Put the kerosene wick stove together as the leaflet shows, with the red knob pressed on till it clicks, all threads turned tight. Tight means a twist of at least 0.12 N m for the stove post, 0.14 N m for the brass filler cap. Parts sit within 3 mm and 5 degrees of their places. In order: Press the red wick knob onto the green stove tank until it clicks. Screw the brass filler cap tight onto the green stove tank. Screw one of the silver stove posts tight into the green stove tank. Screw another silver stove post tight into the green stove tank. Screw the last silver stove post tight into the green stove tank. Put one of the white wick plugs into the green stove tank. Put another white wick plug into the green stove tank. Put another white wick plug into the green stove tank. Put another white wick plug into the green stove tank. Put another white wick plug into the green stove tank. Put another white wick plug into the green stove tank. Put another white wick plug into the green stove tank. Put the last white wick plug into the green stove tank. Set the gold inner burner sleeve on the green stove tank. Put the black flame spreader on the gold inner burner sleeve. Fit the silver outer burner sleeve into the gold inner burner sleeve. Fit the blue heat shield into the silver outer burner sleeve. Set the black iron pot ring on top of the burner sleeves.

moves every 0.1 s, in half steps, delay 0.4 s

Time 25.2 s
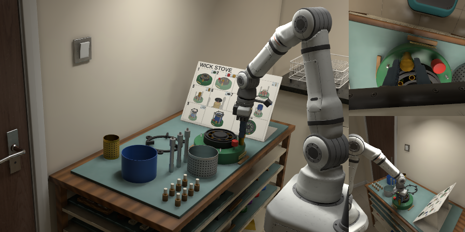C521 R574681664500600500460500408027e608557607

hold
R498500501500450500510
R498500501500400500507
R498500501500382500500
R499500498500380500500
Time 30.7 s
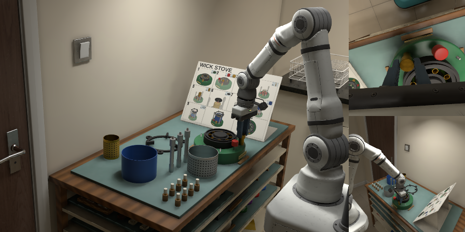C521 R574682664500600500428500431027e608557607

R498500501500412500507
R498500501500396500500
R500500500500396500500
R502498499500398500500
R500498500500398500500
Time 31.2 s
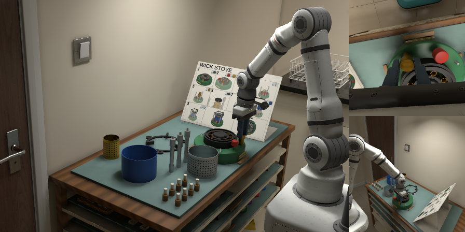C521 R574682664500600500444500417031e608557607

R500500500500396500500
R500500500500396500500
R502500499500398500500
R500500500500398500500
R500500500499398498500
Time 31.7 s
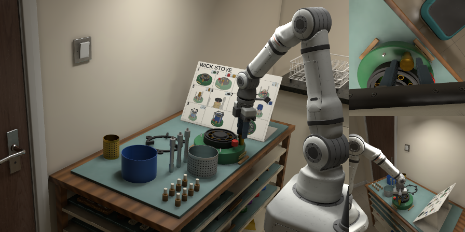C521 R574682664500600500537500407034e608557607

R500500500499398498500
R500500500500398500500
R500500500500396500500
R500498500500396500500
R500500500500398500500
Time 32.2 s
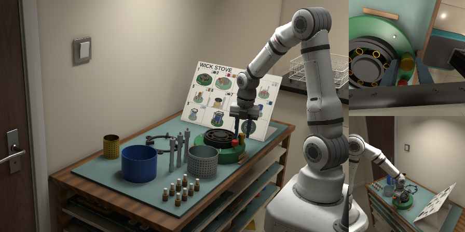C521 R574682664500600500598500479034e608557607

R500500500500398500500
R500500500499398498500
R500500500500398500500
R500500500500396500500
R502498499502396499500
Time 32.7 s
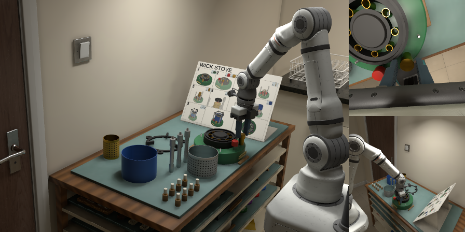C521 R574682664500600500573500569034e608557607

R500498500502398499500
R500500500500398500500
R500500500500412500485
R500500500500486500500
R500500500500564500500
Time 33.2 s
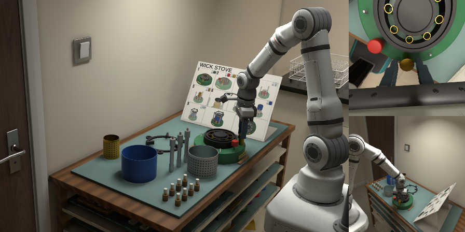C521 R574682664500600500484500599034e608557607

R500500500500600500500
R500500500500606500500
R500500500500606500500
R500500500500608500490
R500500500500608500500
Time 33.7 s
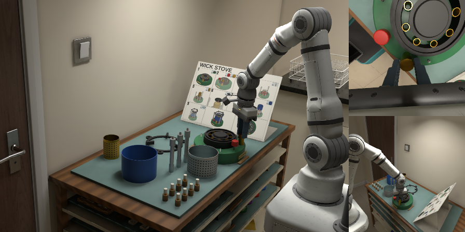C521 R574682664500600500471500596027e608557607

R500500500501606502500
R500500500501606502500
R499500498500608500500
R499500498500608500500
R499500498501606502500
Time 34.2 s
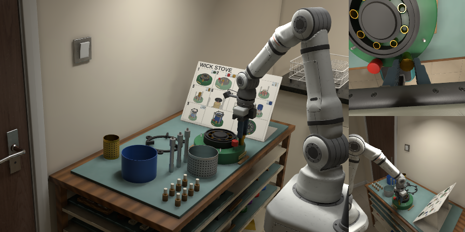C521 R574682664500600500566500575027e608557607

R499500498501606502500
R499500498498608501500
R499500498500608503500
R499500498501606502500
R499500498501606502500
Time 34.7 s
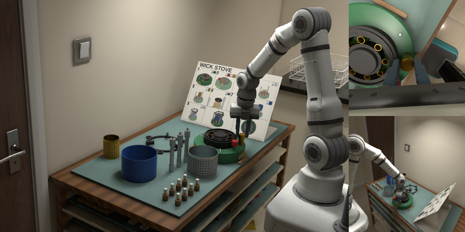C521 R574682664500600500599500484027e608557607

R499500498501606502500
R499500498501608502500
R499500498501604502500
R500500500500476500500
R502500499499434498500
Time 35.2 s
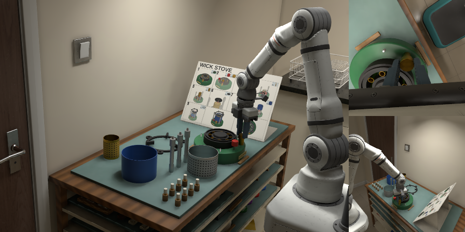C521 R574682664501600500539500408027e608557607

hold
hold
hold
R503500500499530498500
R503500500500554500500
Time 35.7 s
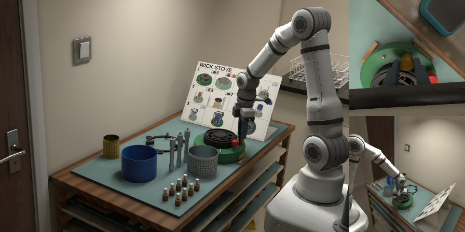C521 R573682664500600500520500402027e608557607

R502500499500540500500
R502500499500516500500
hold
hold
R502500499499502498510
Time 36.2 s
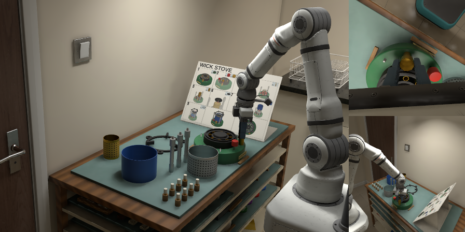C521 R574682664500600500498500400027e608557607

R502500499499502498509
hold
hold
hold
hold
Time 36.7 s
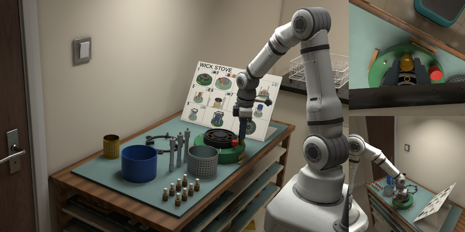C521 R574682664501600500494500400032e608557607

R498484501
R493470498500496500500
R473462489500480500500
R446462482500460500500
R426462476500438500500
R415462472498422501500
R413464470498414501500
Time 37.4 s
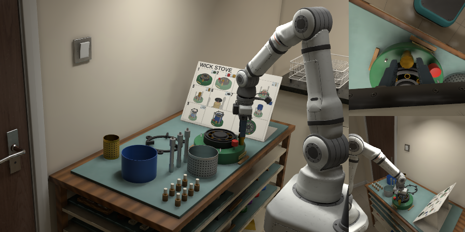C521 R573679664501600500495500400036e608556605

R413468470498410501500
R415470472498408501500
R415472472500408500500
R413474470500408500500
R411478470498410501500
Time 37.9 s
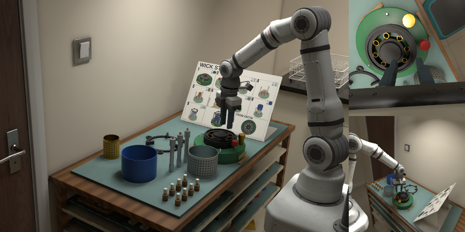C521 R554668657501600500553500415036e605556600

R413492470498422501500
R422504474498438501500
R448514481498460501500
R475520492500480500500
R493514498500492500500
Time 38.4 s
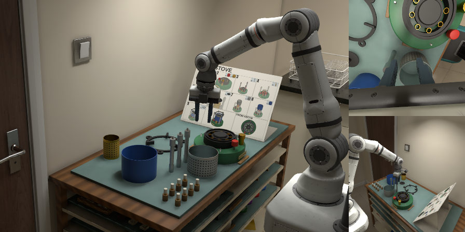C521 R530661649501600500599499486036e596558599

hold
hold
hold
hold
R500510500
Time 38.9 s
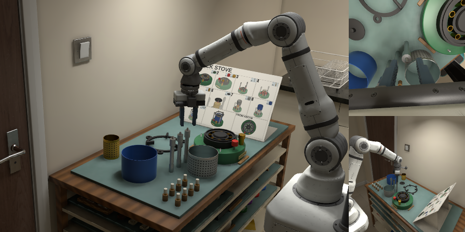C521 R518664644501600500598499520036e587562600

R502522499
R502536499500498500500
R502542499
R500536500
R500522500500500500476
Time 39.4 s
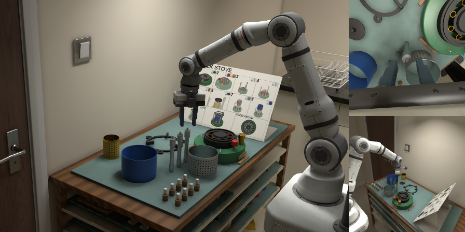C521 R518665644501600500598499520036e587562601

R502510499500502500500
R500502500500504500500
hold
hold
hold
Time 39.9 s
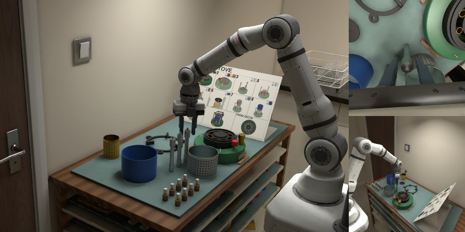C521 R518674644501600500598499521034e584564603

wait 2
R503478500501494502500
R504454502501484502500
R516426507500458500500
R530412517500430500500
R546418527500412500500
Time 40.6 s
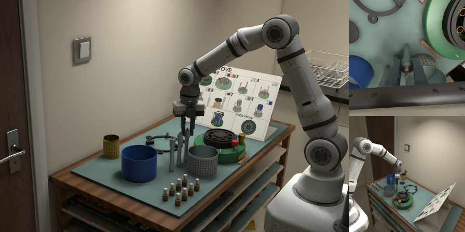C521 R518674644501600500598499519021e584564603

R558434533499404498500
R562454537499400498500
R564466540500400500500
R566476539500400500500
R566482536502400499500
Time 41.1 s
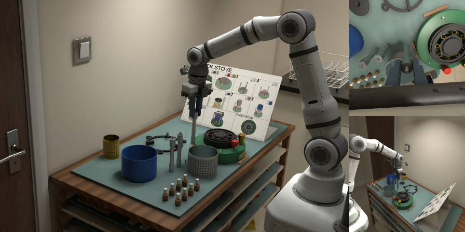C521 R526654649500600500572500570021e594559599

R565488538502402499500
R566490539500402500500
R567494541500400500500
R568496542502400499500
R572504544502400499500
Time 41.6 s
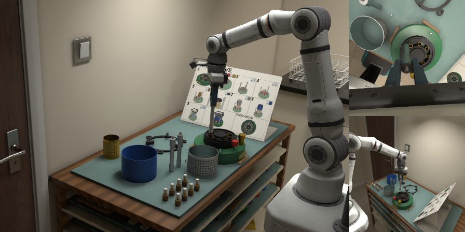C521 R543647660500600500486500599021e604555597

R575514544500402500500
R570534541500410500500
R556548534502424499500
R532546520502446499500
R514536507500470500500
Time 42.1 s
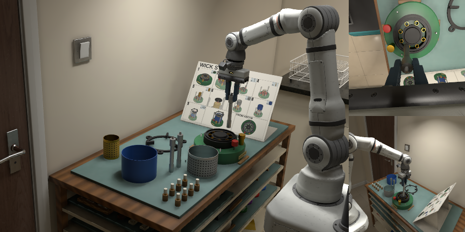C521 R562647671500600500412500547021e610554598

R504518502500486500500
hold
R499500498
hold
hold
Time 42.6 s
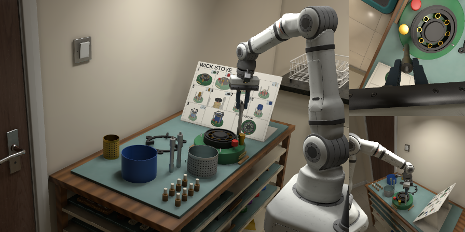C521 R573657678500600500400500497021e612556604

R499500498
R496504498
R497508500
R500510500
R500508500
R500508500
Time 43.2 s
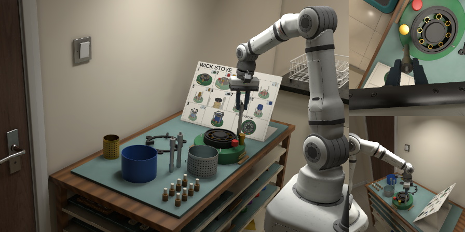C521 R572658677500600500400500496021e611556604

R500510500
R500510500
R499498498
hold
hold
